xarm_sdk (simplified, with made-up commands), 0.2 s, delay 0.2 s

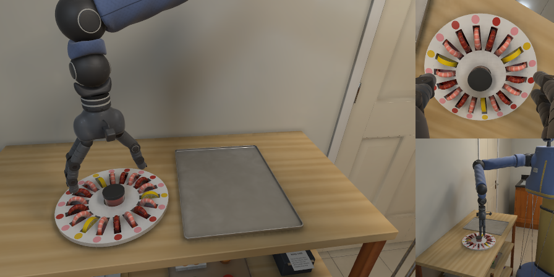R 811 -24 138, 0 0 -100, 53 85 0, 151, tips 0 -87 178, 15 85 179, -15 87 178. Base. Camera 343 381 567, 37 -79 -49, -89 -45 3
arm.set_servo_cartesian([811.2, -23.8, 138.1, 179.8, 0.1, 148.2])
arm.set_gripper_position(841)
arm.move_thumb(0.0, -87.5, 177.5)
arm.move_index(15.2, 84.6, 178.6)
arm.move_middle(-15.2, 86.8, 178.4)
base.move(0.0, 0.0, 0.0)

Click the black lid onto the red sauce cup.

arm.set_servo_cartesian([768.5, 25.5, 198.5, 180.2, 0.0, 130.1])
arm.set_gripper_position(850)
arm.move_thumb(0.0, -92.6, 176.8)
arm.move_index(15.2, 90.2, 177.7)
arm.move_middle(-15.2, 90.1, 178.4)
